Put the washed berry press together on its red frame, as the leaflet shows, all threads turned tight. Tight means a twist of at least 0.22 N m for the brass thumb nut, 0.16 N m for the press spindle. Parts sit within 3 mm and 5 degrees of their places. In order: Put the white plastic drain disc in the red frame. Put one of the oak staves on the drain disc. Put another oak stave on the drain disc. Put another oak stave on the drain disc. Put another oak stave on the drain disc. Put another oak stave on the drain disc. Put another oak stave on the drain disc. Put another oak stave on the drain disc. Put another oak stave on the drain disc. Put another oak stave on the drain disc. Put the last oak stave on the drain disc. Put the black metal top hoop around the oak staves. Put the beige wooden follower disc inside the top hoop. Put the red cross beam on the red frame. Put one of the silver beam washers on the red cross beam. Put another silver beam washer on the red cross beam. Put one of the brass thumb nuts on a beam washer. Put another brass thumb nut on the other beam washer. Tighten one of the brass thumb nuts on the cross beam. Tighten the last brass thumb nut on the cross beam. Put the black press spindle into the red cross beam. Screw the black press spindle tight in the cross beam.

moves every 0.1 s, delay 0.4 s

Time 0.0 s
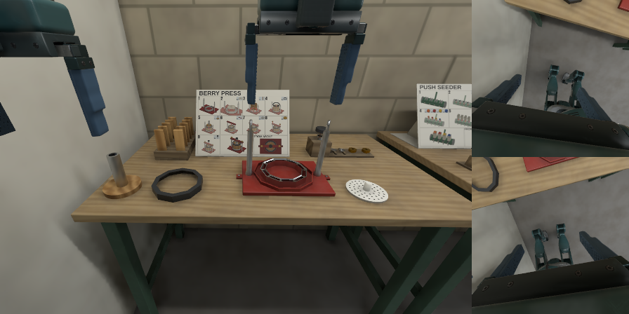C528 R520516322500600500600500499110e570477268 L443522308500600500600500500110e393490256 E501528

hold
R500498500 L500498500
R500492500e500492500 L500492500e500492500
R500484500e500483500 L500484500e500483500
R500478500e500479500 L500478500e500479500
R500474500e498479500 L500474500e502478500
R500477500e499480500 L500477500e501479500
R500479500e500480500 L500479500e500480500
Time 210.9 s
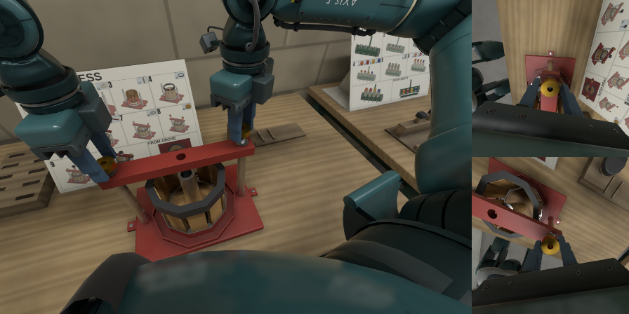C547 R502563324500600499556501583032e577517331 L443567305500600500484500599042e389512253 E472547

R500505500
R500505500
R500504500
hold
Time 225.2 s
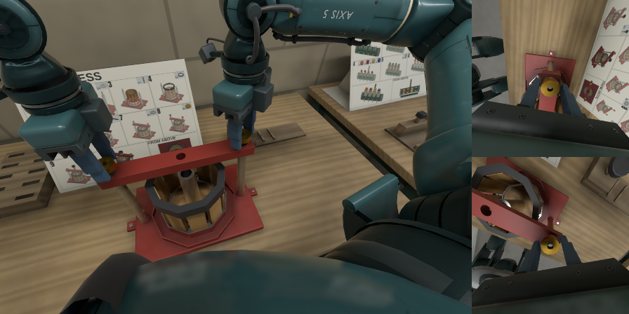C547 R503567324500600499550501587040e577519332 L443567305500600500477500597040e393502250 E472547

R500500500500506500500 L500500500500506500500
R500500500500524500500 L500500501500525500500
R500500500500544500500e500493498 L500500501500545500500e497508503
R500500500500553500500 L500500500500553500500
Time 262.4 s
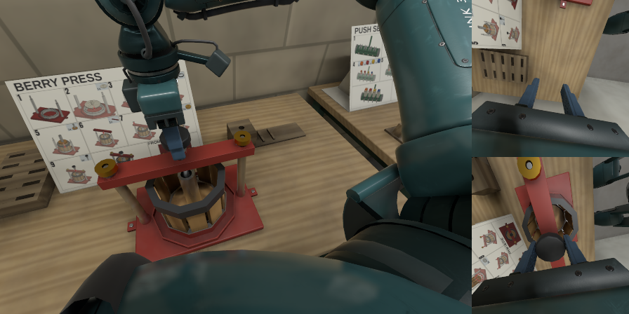C547 R473562314500600500519500402051e546501331 L380552288500600501525500403044e372520217 E472547

R499500500500555500500
R499500500500555500500e499484488
R499500500500554500500
R500500500500554501500
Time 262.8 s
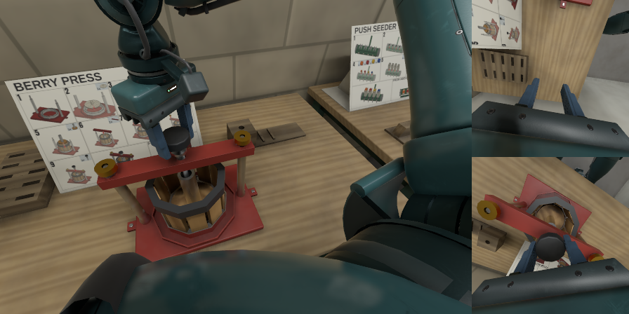C547 R473562314500600500440500420051e546495327 L380552288500600501525501403044e372520217 E472547

R500500500500555501500e497482484
R500500500500555501500
R500500500500551501500
R500499500500531501500
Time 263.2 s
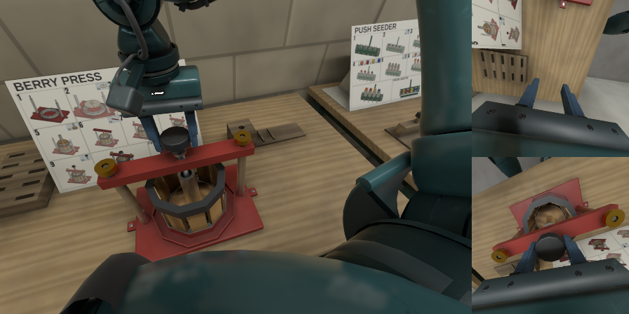C547 R473562314500600500400500491051e546488322 L380552288500600501525500403044e372520217 E472547

R500499500500510500500
hold
hold
hold
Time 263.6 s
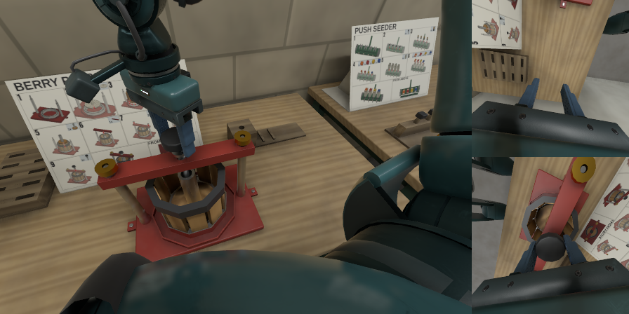C547 R473562314500600500423500563051e544481315 L380552288500600501525500403044e372520217 E472547

hold
hold
R500498500
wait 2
R500498500500499500510
R500498500500495500509
R500499500500475500500
R500501500500455500500
R500501500500447500500
R500500500500445500500e503515514
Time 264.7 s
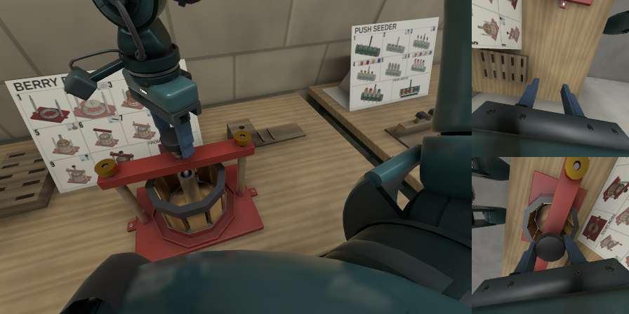C547 R473562314500600500425500566054e544480315 L380552288500600501525500403044e372520217 E472547

R500500500501445500500
R500500500501445500500
R500501500500445500500
R500501500500445500500e501515510
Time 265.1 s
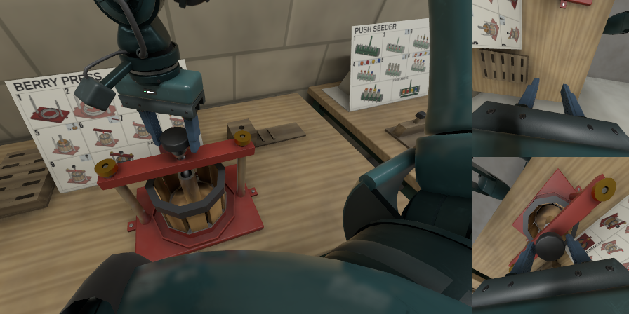C547 R473562314500600499401500514060e546486320 L380552288500600501525500403044e372520217 E472547

R500500500500445500500
R500500499500445500500
R500500500500446500500
R500500500500445500500e501512507
